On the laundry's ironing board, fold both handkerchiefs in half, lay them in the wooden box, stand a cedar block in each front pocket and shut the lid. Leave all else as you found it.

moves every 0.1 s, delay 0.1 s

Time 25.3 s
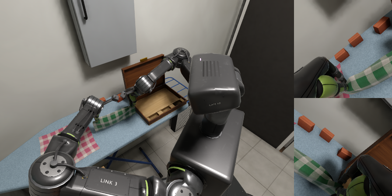C542 R478663412500600500441500581000t515533624i518549625m506545563r490543556l478542551e541612451 L436664382500600500559500419000t514454625i516440626m506455563r490457556l478458551e444599287

R520531475 L520532475
R519530476e483509492 L518530476
R516526480e484503491 L516527480
R513521484e487496492 L513521484
R509514489e491496494 L509514489
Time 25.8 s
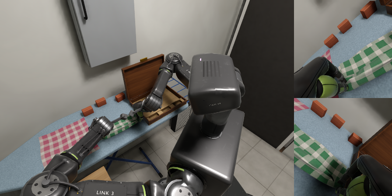C542 R486678400499600500441499581000t515533624i518549625m506545563r490543556l478542551e532615447 L445678370500600500559500419000t514454625i516440626m506455563r490457556l478458551e442606279

R505508494 L505508494
R503504498 L502504498
hold
hold
hold
hold
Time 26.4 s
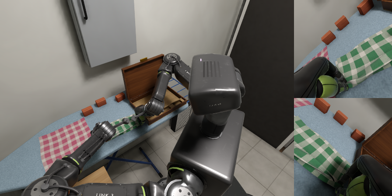C542 R488680399500600500441500581000t515533624i518549625m506545563r490543556l478542551e531616447 L446680369500600500559499419000t514454625i516440626m506455563r490457556l478458551e441607278

R501501500500501500500t501517495i502485494m500500501l500500501 L501502499t502484494i503516494r499500501l500500501
Rt501509498i500496498m500499505r500499502l501499503 Lt501496498i501509497m500500502r499500503l500500503
Rt500501499i498509500m500501507r500498505l501498507 Lt500510499i500500499m500501506r500502507l501502506
Rt500498500i498514501m500499509r500498509l500499505 Lt501512499i500497500m500501506r500503508l501503507
Rt500496500i498513500m500499507l500499503 Lt500515499i499495500r500502506l500501503
Ri499508500l500500502 Lt500509500i499497501m500500502r500501503l500500502
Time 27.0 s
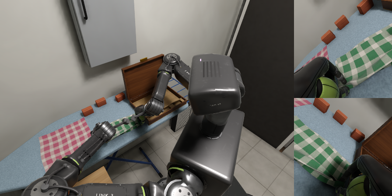C542 R488680399500600500442500582005t515533624i515561625m506544573r490540564l478540557e531616447 L446680369500600499559499419003t515465624i516438625m506456569r490460564l478461558e441607278

R501500499i500502500r500500502 L501500500t500504500m500500502r500500502l500500502
Rl500500502 Lm500500502l501500501
R501498499t500494500i499505500 L501498500t500505501i500495500m500500502l501500501
R501494500 L501494500m500500502
R498488499t500490500i499510500 L499487499t500510500i500490499m500500502
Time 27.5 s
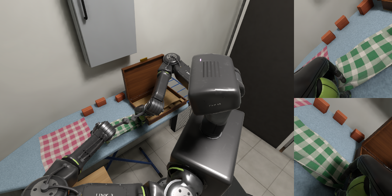C542 R488678399500600500442500582014t515527624i515566625m506544574r490540566l478539559e531615446 L446679369500600499559499419013t515473625i515434626m507456572r490460566l479460559e442606278

R495481497i500508500e500482497 L496481497i500492500e505485492
R487479492e494473490 L486479493m500500501e506485487
R475481487e486475483 L474481487500501500500e506491480
R464484483e478484478 L464485482e506497476
R458487479500501500500 L457487479e505501476
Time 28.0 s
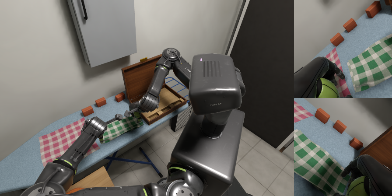C542 R477668394500600500442500582024t515520624i515574625m506544574r490540566l478539559e525605440 L435669364500600499558499419024t515480624i515426626m507456574r490460566l479461559e444602270

R455488478 L454488478500501500500e505502478
R455488478500501500500 L454488478e504503483
R455488478 L454488479e503504486
R456488479 L455488479500501500500e501506491
R455488479500501501500 L455489479e500507495
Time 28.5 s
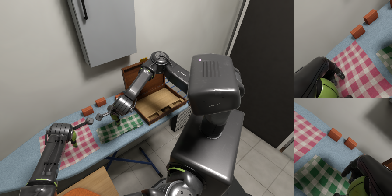C542 R452661383501600500444500583025t515520624i515574625m506544574r490540566l478539559e510603424 L409662354501600500557500418024t515480624i515426626m507456574r490460566l479461559e445604261

R455488479 L455488479500501501500e498506500
R456488479e480504462 L455488480500502501500e497506504
R458489481e482507461 L458489481e496506507
R466492484500501501500 L466491484e496504510
R476494489 L476493489
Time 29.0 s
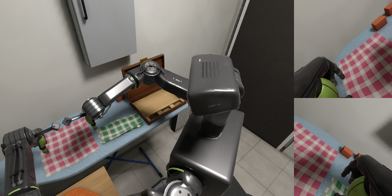C542 R428655373501600500445501583025t515520624i515574625m506544574r490540566l478539559e499605403 L384656344500600500556500417024t515480624i515426626m507456574r490460566l479460559e444608263

R487496494 L487496495
hold
L501499500
hold
hold
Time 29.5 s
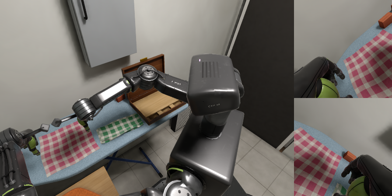C542 R424654371500600500445500584025t515520624i515574625m506544574r490540566l478539559e498605399 L381655342500600500556500417024t515480624i515426626m507456574r490460566l479460559e443608265

hold
hold
R502501502 L502500501
L502500502
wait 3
R498506504 L499506504
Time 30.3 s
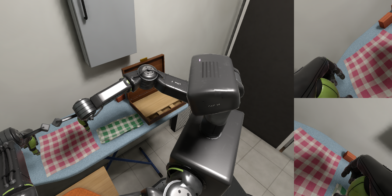C542 R424654372500600500445500584025t515520624i515574625m506544574r490540566l478539559e498605400 L381655342500600500556500417024t515480624i515426626m507456574r490460566l479461559e443608265

R494513510e497514502 L495513510
R487524518e497524505 L489524518
R483533523499499501500e495529505 L484532524
R483538522e496530503 L485537524
R487538517e497527500 L489537518
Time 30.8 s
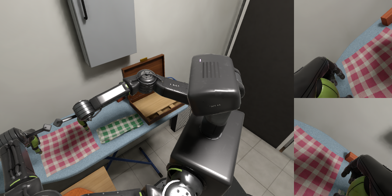C542 R418666380500600499445501583025t515520624i515574625m506544574r490540566l478539559e496618402 L375667351500600500555500417024t515480624i515426626m507456574r490460566l479460559e440615278

R494534510e498521499 L494534510
R499527503e498520498 L498527504
R501519501e499516498 L501518501
R501511501e499511498 L502509500e499505503
L502503500
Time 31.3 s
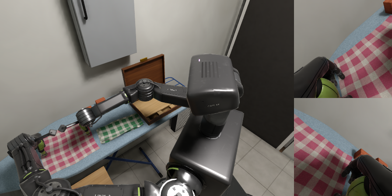C542 R415680383500600500444500583025t515520624i515574625m506544574r490540566l478539559e496628402 L372681355500600500556500417024t515480624i515426626m507456574r490460566l479460559e439622282

L502501501
R502501500
hold
hold
hold
hold
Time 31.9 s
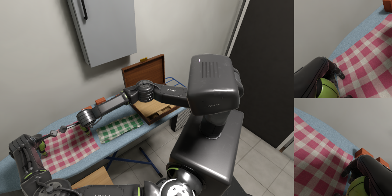C542 R415681384500600500444500583025t515520624i515574625m506544574r490540566l478539559e496628402 L372682355500600500556500417024t515480624i515426626m507456574r490460566l479460559e439622282

L502499500
hold
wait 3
R502502501 L502502500
R502504501 L502503500
R501504501 L502504501
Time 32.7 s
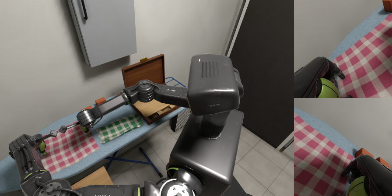C542 R415681384499600500444500583025t515520624i515574625m506544574r490540566l478539559e496628403 L372682355500600500556500417024t515480624i515426626m507456574r490460566l479460559e439622282

R501505500 L501504501
L501505500
Rt500505500i500496500 L502506500t500495500i500505500
hold
Li500506500
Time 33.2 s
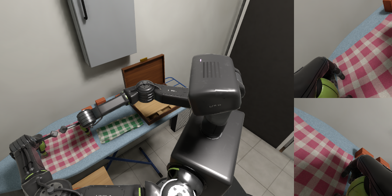C542 R415681384499600500444500583024t514520624i515573625m506544574r490540566l478539559e496628402 L372682355499600501556501417021t515478624i515428626m507456574r490460566l479460559e439623283

Rt500505500i500495500 Lt500496500i500507499
Lt500496500
Rt501501500i501495500 Lt500496500i500505499
R502505500i501494500 Lt500496500i500501500
Ri500494500 Lt500496500i500499500
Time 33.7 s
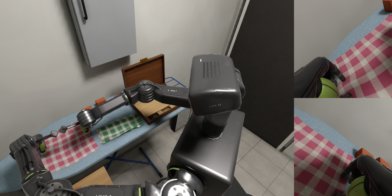C542 R415681384499600500444500583022t515521625i515571626m506544574r490540566l478539559e496628402 L372682355500600501556501417015t515474625i515432625m507456574r490460566l479460559e439623283

Ri500493500 L501505500t500495500
R502505500t500502500i500496499 Lt500498500i500501500
Rt501510498i501489497m500500499r500500499l501500499 Lt500492498i501508499m500501499r500500499l500500499
Rt501516496i502483495m500500497r500500497l501500497 Lt501485496i502514497m500500497r500500497l500500497
Rt501519496i502483495 Lt502482495i503517495
Rm500500497r500500497 L502504499t501487496i502514496m500500497r500500497
Rt501509498i501495499m500500497r500500497l501500498 Lm500500497r500500497l501499498
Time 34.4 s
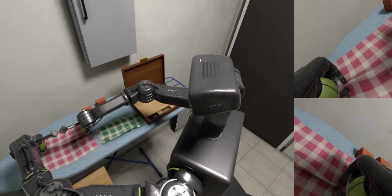C542 R415682383500600499444500583000t516535621i517552621m506544571r490540564l479540557e496629402 L372683355500600501556501417000t516460621i517444622m507456571r490460564l479460557e439623283

Rt501507498i501496499m500500497l501501498 L502503499t500494498m500500497l501499498
R501503501t501508498i501495499m500500497r500500497l500501498 Lt500493498i501508497m500500497r500500497l501499498
Ri501494498m500500497r500500497l500500498 Lt501492498i502509497m500500497r500500497l500500498
Rt501509498i501493498m500500497l500500498 L502504499m500500497l500500498
Rt501510497m500500497r500501497l500501498 Lt501491497i502510497m500500497r500499497l500500498
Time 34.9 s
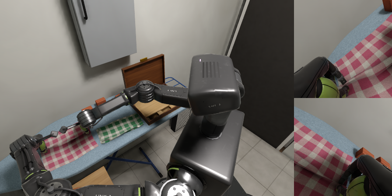C542 R415682384499600499444500583000t516537622i518551622m506544566r490540559l479540554e496629402 L372682355500600501556501417000t516459622i517444623m507456566r490460559l479459553e439623283

Ri501492497l500501498 Ll500499498
R502501500t501511497i501491497m500501498 L502502500i501511496m500499498
R502496500r500501499l500501499 L502497500r500499499
R501486501 L502487499t500490497
R501473501501499500500t501513496i502490496r499501499 L503473499r500499499
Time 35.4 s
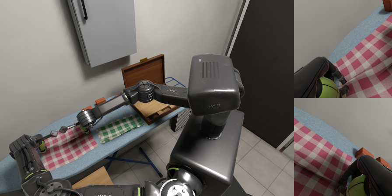C542 R415680384500600499444500583000t516537623i517551623m507545563r490541557l478542551e496627403 L372681355500600500556500417000t516460622i516444623m507455563r490459557l478458551e439622282

R502462500r499501499 L504461499i502511496r499499499
R502454500500499500500r499502499 L504452499499499500500t501490496i502512496
R502449501i501489496 L503449499499498499500r500499499e503474507
R501450501500498499500 L503450499500498499500t501489496e504474507
R501458501t501513495 L503457499i502512495
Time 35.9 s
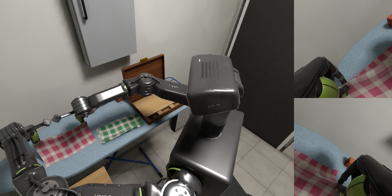C542 R415657384500600500443500582000t515538623i517551623m507545563r490543556l478542551e497614401 L373658354501600500557499418000t516460623i516445624m507455563r490457556l478458551e441610282

R502470501500499500500t501514495i502488495 L503470499500499500500
R502483501 L502483499
R501494501
L502499501
hold
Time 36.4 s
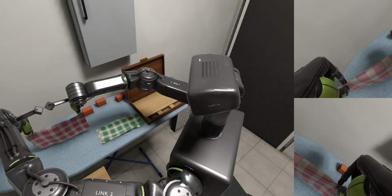C542 R415646384501600500442500581000t515537623i517550624m507545563r489543556l478542551e497609400 L373647354501600500558499419000t516460623i516445624m507455563r490457556l478458551e441606283

hold
hold
hold
R503500501
hold
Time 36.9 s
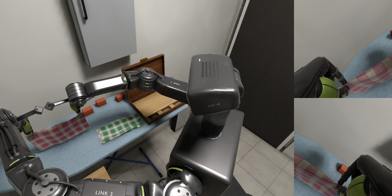C542 R415646384501600500442500581000t515538623i517550624m507545563r489543556l478542551e497609400 L373647354501600500558499419000t516460623i516445624m507455563r490457556l478458551e441606283

hold
hold
hold
hold
hold
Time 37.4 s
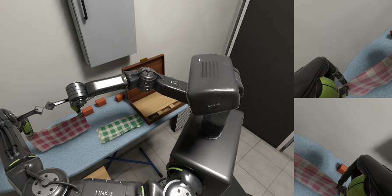C542 R415646384501600500442500581000t515538623i517550624m507545563r489543556l478542551e497609400 L373647354501600500558499419000t515460623i516445624m507455563r490457556l478458551e441606283

hold
hold
hold
R503505499 L503504498
R506510496500500501500 L505509496500500501500
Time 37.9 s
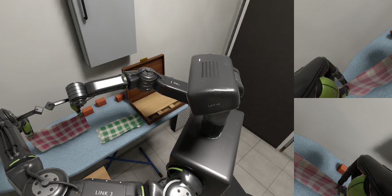C542 R415646384501600500442500581000t515538623i517550624m507545563r489543556l478542551e497609400 L373647354501600500558499419000t515460623i516445624m507455563r490457556l478458551e441606282

R509518492 L509518491
R512525488 L512525487500499501500
R516530482 L515530482e503506471
R519533478 L518532478e505507468
R520533476 L520532476e506509468
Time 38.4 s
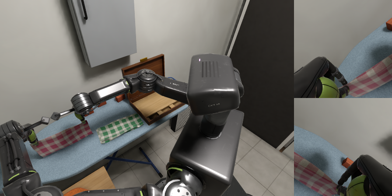C542 R420658377500600500442500581000t515538623i517550624m507545563r489543556l478542551e497615403 L378659347499600500559500419000t515460623i516445624m507455563r490457556l478458551e442610268

R521532476 L521533475e507510469
R521532476e497519495 L521532476e508511471
R520530477 L520531477e509511473
R517526480 L517527481e508508479
R514520485 L514520485
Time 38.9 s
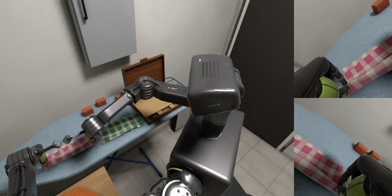C542 R430675363499600500442499581000t515538623i517550624m507545563r489543556l478542551e495625401 L388675333499600500559500419000t515460623i516445624m507455563r490457556l478458551e446615252

R509514491 L509513490
R506509495 L506508495
L503504498
hold
hold
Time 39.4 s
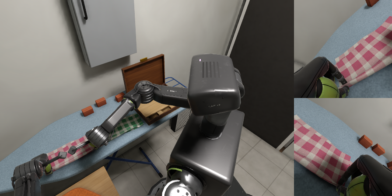C542 R433680360500600500442500581000t515538623i517550624m507545563r489543556l478542551e495627400 L391680329499600500559500419000t515460623i516445624m507455563r490457556l478458551e448616249

hold
hold
hold
R501500500
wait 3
R500496502 L501496502
R498491504 L499490504
R496481507500499500500 L496480507500501500500
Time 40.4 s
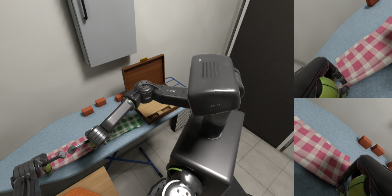C542 R432678360500600500442500581000t515538623i517550624m507545563r489543556l478542551e495626400 L390678330499600500559500419000t515460623i516445624m507455563r490457556l478458551e448616249

R494471510 L494470511
R491462514 L492461515
R490458517 L490456516e495482519
R491455519e505467502 L492454517500499500500e495480521
R494455520500499500500e507467505 L496455518500498500500e497480521
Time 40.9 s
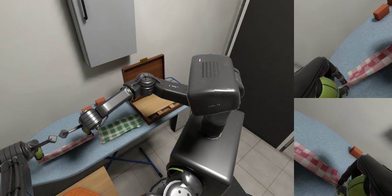C542 R427658368500600500441500581000t515538623i517550624m507545563r489543556l478542551e497613402 L385658337500600500558500419000t515460623i516445624m507455563r490457556l478458551e446609257

R503459522500497500500e511468514 L507459518500497500500e501480515
R514466525500495500500e517469524 L519465519500495500500
R523475530500493500500 L532475521500493500500
R530484534500491500500 L540484523500491501500
R533492536499490500500 L544492524500490501500
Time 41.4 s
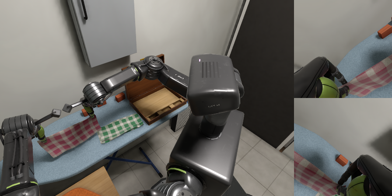C542 R435641382500600500433500574000t515538623i517550624m507545563r489543556l478542551e507600418 L397642347500600500567500426000t515460623i516445624m507455563r490457556l478458551e448598261

R533496537500490500500 L545496525500490500500e506480509
R532498537500491500500 L546497525500490500500e506478513
R532498536500491500500 L546498525500490500500e505479518
R533499536500490499500 L546499526500490500500e504480522
R532500536500490499500 L546500526500490500500e505480527
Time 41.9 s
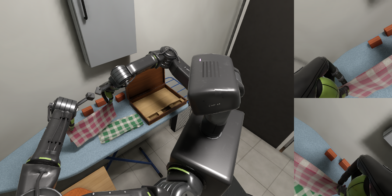C542 R453639401500600500420500560000t515538623i517550624m507545563r489543556l478542551e527602440 L422640360499600500579500439000t515460623i516445624m507455563r490457556l478458551e451587268

R530501534500491500500 L544500525500491500500e506480529
R528501531500492500500t502514495 L540501523500491499500e507481530
R521501523500494499500 L531500517501493499500
R514501514500496499500 L521500511501496500500
R506501505 L509501504500498500500
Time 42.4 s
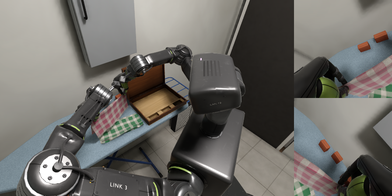C542 R466639415500600500413500549000t514538623i517550624m507545563r489543556l478542551e545606452 L441640370500600500587500450000t515460623i516445624m507455563r490457556l478458551e454579281

R502500500500499500500
L500501498
hold
hold
hold
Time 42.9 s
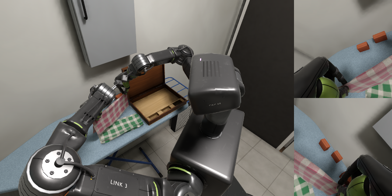C542 R466639415500600500413500548000t514538623i517550624m507545563r489543556l478542551e546607452 L441640371500600500587500451000t515460623i516445624m507455563r490457556l478458551e454579282

hold
R500501498 L500501498
hold
hold
hold
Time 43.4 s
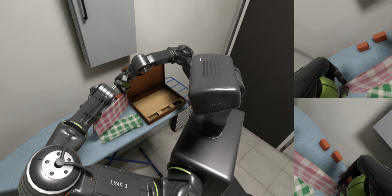C542 R466639415500600500413500549000t514538623i517550624m507545563r489543556l478542551e546606452 L441640370500600500587500451000t515460623i516445624m507455563r490457556l478458551e454579282

hold
hold
hold
hold
hold
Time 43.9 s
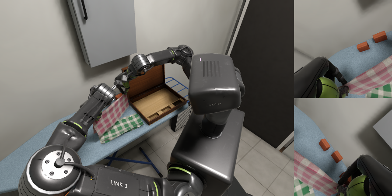C542 R466639415500600500413500548000t514538623i517550624m507545563r489543556l478542551e546607452 L441640370500600500587500451000t515460623i516445624m507455563r490457556l478458551e454579282

B499498496
B495494484
B490489468
B484485453
B480481442
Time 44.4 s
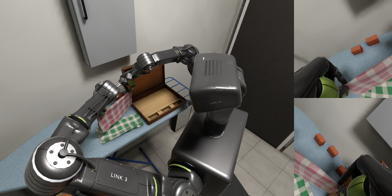C542 R479639424501600500417501556000t514538623i517550624m507545563r489543556l478542551e562606454 L450640381500600500583500443000t515460623i516445624m507455563r490457556l478458551e456579292

B478478434
B477477430
B477477430
R499501499 B478478434
B481481442
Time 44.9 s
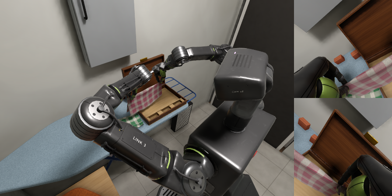C542 R523639443500600499434500575000t515538623i517550624m507545563r489543556l478542551e611606451 L485640409500600500566500425000t515460623i516445624m507455563r490457556l478458551e467579321

B484484453
B489489467
B494494483
hold
hold
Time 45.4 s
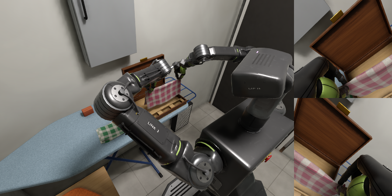C542 R543639447500600500442500581000t515538623i517550624m507545563r489543556l478542551e630606446 L501640418500600500557500418000t515460623i516445624m507455563r490457556l478458551e474579332

hold
hold
hold
hold
hold
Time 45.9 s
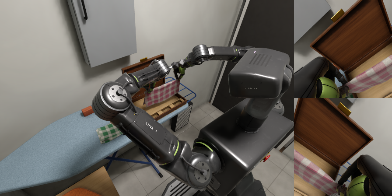C542 R543639447500600500442500581000t515538623i517550624m507545563r489543556l478542551e630606446 L501640418500600500557500418000t515460623i516445624m507455563r490457556l478458551e474579332

hold
hold
hold
hold
hold
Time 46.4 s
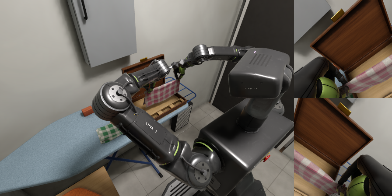C542 R542639447500600500442500581000t515538623i517550624m507545563r489543556l478542551e630607446 L500640418500600500557500418000t515460623i516445624m507455563r490457556l478458551e474579332

hold
hold
hold
hold
hold
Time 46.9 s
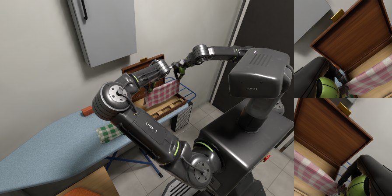C542 R542639447500600500442500581000t515538623i517550624m507545563r489543556l478542551e630607446 L500640418500600500557500418000t515460623i516445624m507455563r490457556l478458551e474579332

hold
hold
hold
hold
hold
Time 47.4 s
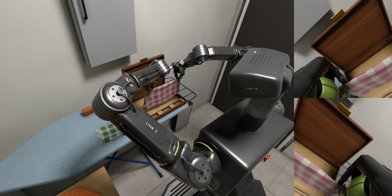C542 R542639447500600500442500581000t515538623i517550624m507545563r489543556l478542551e630607446 L500640418500600500557500418000t515460623i516445624m507455563r490457556l478458551e474579332

hold
hold
hold
hold
hold
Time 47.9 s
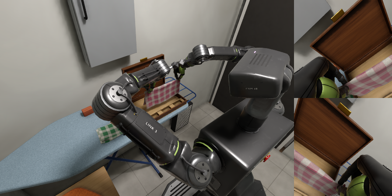C542 R542639447500600500442500581000t515538623i517550624m507545563r489543556l478542551e630607446 L500640418500600500557500418000t515460623i516445624m507455563r490457556l478458551e474579332

hold
hold
hold
hold
hold
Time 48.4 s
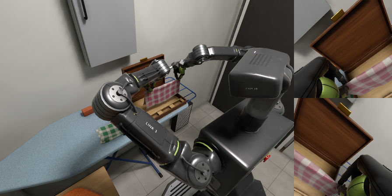C542 R542639447500600500442500581000t515538623i517550624m507545563r489543556l478542551e630607446 L500640418500600500557500418000t515460623i516445624m507455563r490457556l478458551e474579332

hold
hold
hold
R496501504502500501500 L496501503501500501500
R490501510503500502500 L491501509503500502500
R483502519505500504500 L484502518506500504500
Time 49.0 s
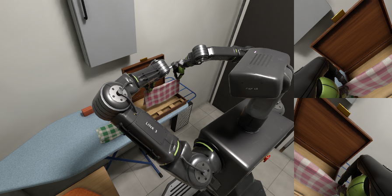C542 R540639450499600502442498581000t515538623i517550624m507545563r489543556l478542551e629607446 L498640420498600502557502418000t515460623i516445624m507455563r490457556l478458551e474580333

R476503527507500506500 L478503525508499506500
R472503531509500507500 L474503529509499507500e501506511
R471503532510500507500 L473503529509500507500e501506511
R474505529509500507500 L475504526509500507500
R478508524508500507500 L480507522509499506500
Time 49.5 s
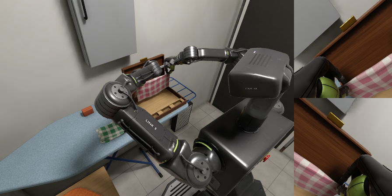C542 R526641467488598517443480580000t515538623i517550624m507545563r489543556l478542551e622611448 L485642436487598517557521420000t515460623i516445624m507455563r490457556l478458551e474584339

R487513515507500505500 L488513514507500505500
R495518505505500504500 L496519505505500503500
R503524495502500502500 L503525495502500501500
R509530488499500499500 L508529488499500499500e497507502
R513532483496500497500 L512531483496500497500e498505502
